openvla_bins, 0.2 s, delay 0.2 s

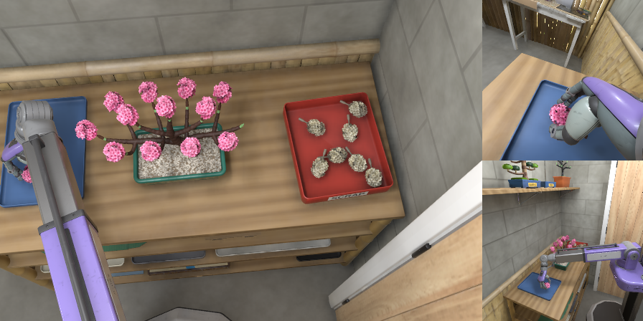R -580 38 1353, 14 68 72, -98 2 18, 40, tips 15 16 122, 23 70 123, 7 72 123, -8 28 64, -17 31 56. Base. Camera 2053, 0 -39 -92

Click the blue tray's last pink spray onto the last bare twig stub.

128 132 136 128 127 128 69 128 128 128 128 128 128 128 128 128 128 128 128 128 128 128 128 128 128
